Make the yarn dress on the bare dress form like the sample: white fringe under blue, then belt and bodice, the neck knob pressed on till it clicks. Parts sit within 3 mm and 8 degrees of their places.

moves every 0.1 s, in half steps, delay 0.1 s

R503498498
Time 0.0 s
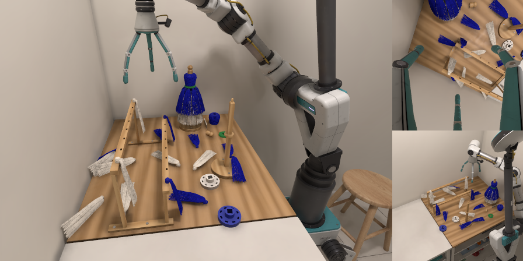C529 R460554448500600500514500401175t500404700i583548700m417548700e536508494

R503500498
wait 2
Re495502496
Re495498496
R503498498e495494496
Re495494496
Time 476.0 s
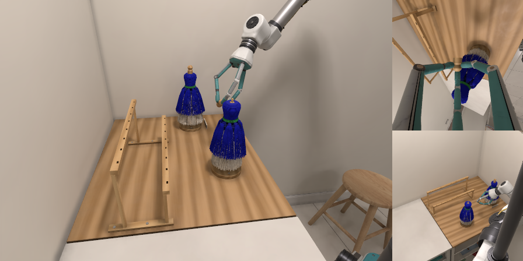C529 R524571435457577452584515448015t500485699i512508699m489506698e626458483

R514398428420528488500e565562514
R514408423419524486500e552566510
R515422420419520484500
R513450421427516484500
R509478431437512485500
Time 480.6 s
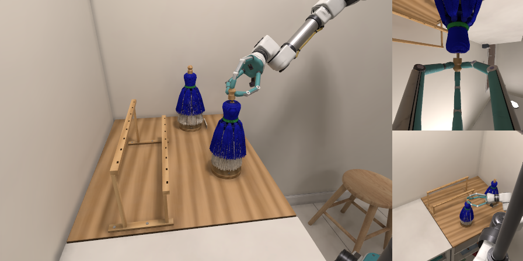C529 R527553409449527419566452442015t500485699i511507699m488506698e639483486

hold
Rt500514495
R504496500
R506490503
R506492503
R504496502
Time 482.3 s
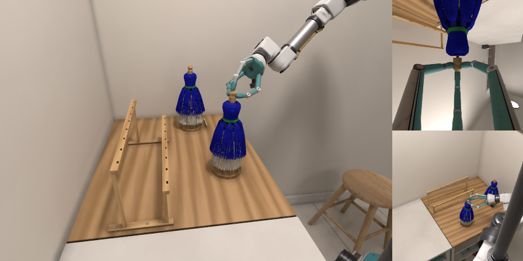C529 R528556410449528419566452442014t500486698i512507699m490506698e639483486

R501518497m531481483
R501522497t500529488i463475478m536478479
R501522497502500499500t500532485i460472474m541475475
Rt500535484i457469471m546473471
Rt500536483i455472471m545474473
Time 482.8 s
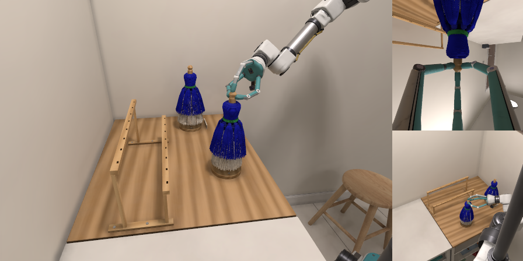C529 R528557409449526418567452443014t500487697i510508698m488507698e639485485

hold
hold
R502508496
R502500496
R502494496
R501492497
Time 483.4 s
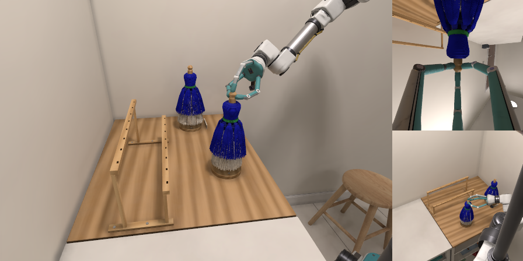C529 R528557409449527418567453443013t500487697i510509699m489507698e639485485

R501492497
hold
Rt500533485i457474474m540476477
Rt500535484i455473472m541476475
Rt500536483i453472470m543475474
hold
Rt500528488i463478479m533480482
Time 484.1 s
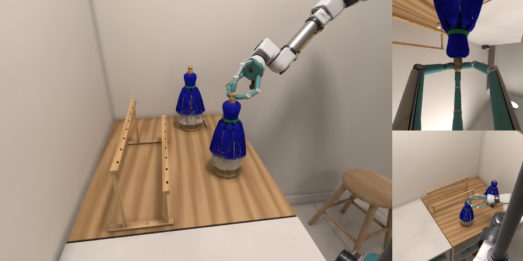C529 R528556410449528419566452442013t500487697i511508699m490506698e639483486

Rt500510497i487492495m512493496
R502498496t500499500i500501500m499500500
Rt500499500i501501500m499501500
Rt500499500m498501500
Rt500499500i501501500m498501500
Rt500495500i506503500m494503500
Rt500491501i507503500m493504501
Rt500492501m494503501
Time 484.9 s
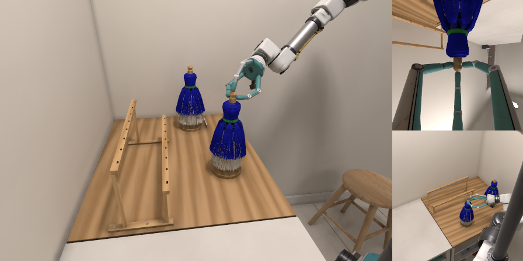C529 R528556409449528419566452442023t500482698i515511699m486509698e639483486

Rt500497501
R502498499t500498501i503501500m496502501
R506496506
R512490516
R522480531
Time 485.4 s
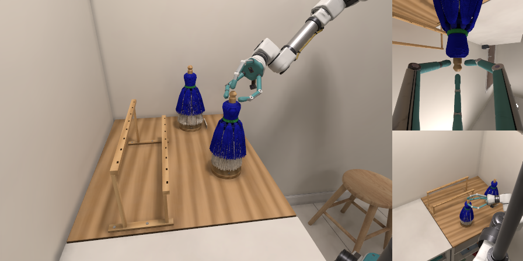C529 R528556410449528419566452442039t500474700i522513700m478513699e639483486

R531466547
R539444556
R543422559e549442502
R539396552e552434498
R531384542
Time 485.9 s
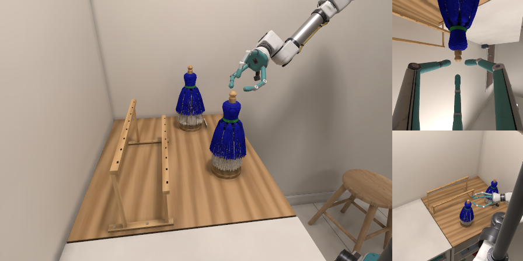C529 R535547420449528419566452442040t500474700i523514700m477513700e649473486

R519408526
hold
hold
hold
hold
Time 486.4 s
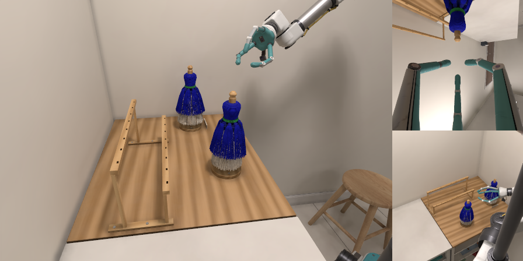C529 R538534425449528419566452442040t500474700i523514700m477513700e654466486

hold
hold
hold
hold
hold
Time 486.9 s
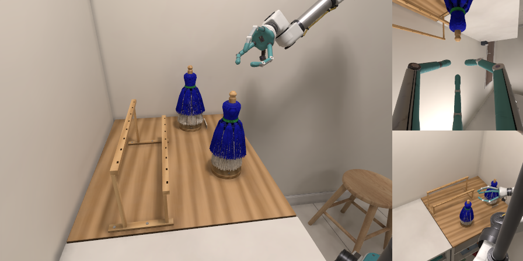C529 R538534425449528419566452442040t500474700i523514700m477513700e654466486

hold
hold
hold
hold
hold
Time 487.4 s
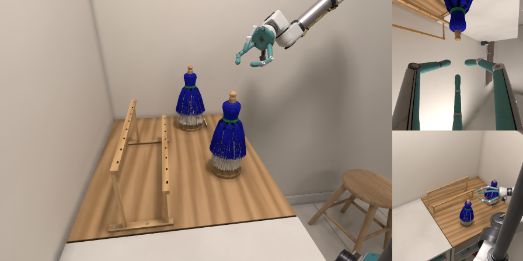C529 R538534425449528419566452442040t500474700i523514700m477513700e654466486

done
